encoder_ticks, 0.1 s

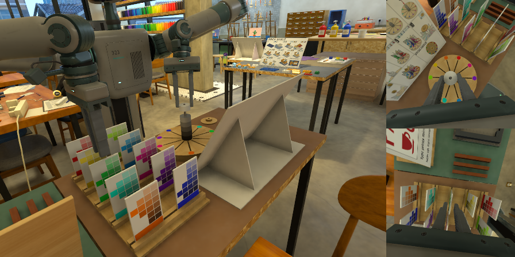R joints 110 57 -104 100 -79 91 133, 592 -379 168, -1 0 -100, -100 1 1, 21. L joints 113 22 -103 123 -93 62 57, 516 -25 167, 26 -26 -93, -71 -70 0, 40. Torso joints 617. Base. Camera 1090 -546 431, -65 63 -43, 71 70 -6
3303,2694,867,3189,1153,3089,3562,21,3336,2304,871,3449,991,2757,2701,40,617,0,0,2048

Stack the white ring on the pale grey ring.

3303,2694,867,3189,1153,3089,3562,21,3330,2302,859,3453,974,2748,2710,30,617,0,0,2048
